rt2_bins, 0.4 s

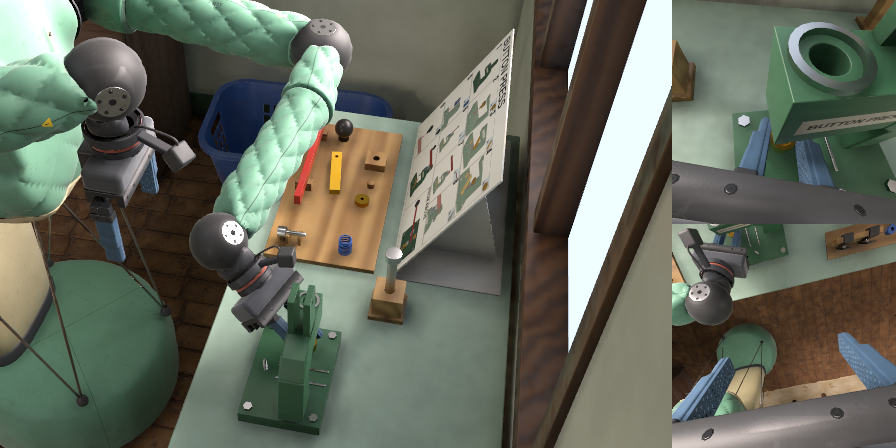R 504 -465 371, 0 0 -100, 0 -100 0, 110. L 709 -377 53, 72 -26 -64, -34 -94 0, 26. Base. Camera 870 -1140 1122, -11 69 -72, 98 19 3

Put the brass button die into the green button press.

0 128 128 128 128 128 128 0 128 128 121 128 128 128 254 128 128 128
